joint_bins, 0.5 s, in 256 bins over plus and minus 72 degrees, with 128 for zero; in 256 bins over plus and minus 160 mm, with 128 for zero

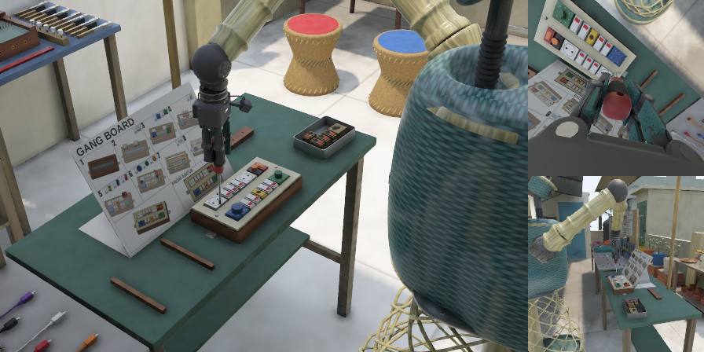R joints 130 16 55 112 -59 -60 63, 616 60 1039, 1 -1 -100, -21 98 -1, 30. Torso joints 642. Base. Camera -111 1146 1905, 39 -71 -59, -88 -47 -2

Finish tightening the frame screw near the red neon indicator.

120 148 138 137 115 114 35 0 128 128 128 128
